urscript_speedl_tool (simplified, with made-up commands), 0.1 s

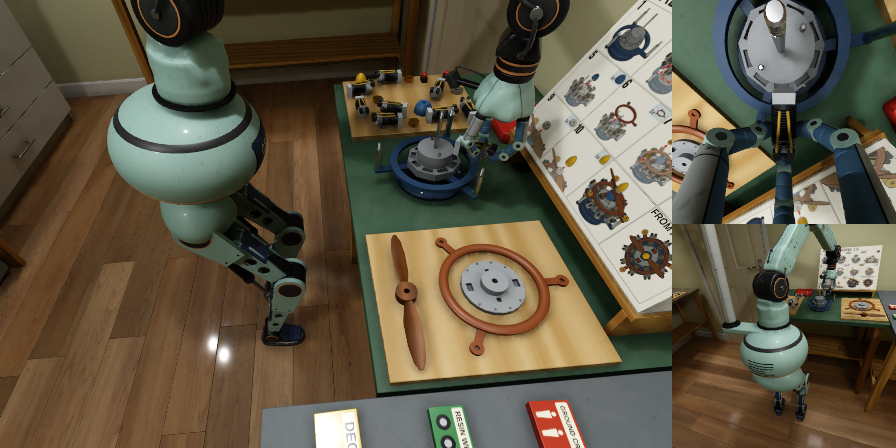R 254 440 563, -3 100 2, 91 2 42, 22, tips 0 -20 145, 17 10 145, -14 8 144. Base. Camera 1342, -3 74 67, 100 4 0

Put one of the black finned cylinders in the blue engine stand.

speedl(in_tool([0.001, 0.003, 0.060, 0.00, 0.00, 0.00]), a=5)
rq_move(244)
set_thumb([0.000, 0.000, 0.000])
set_index([0.000, 0.000, 0.000])
set_middle([0.000, 0.000, 0.000])
set_base([0.000, 0.000, 0.00])
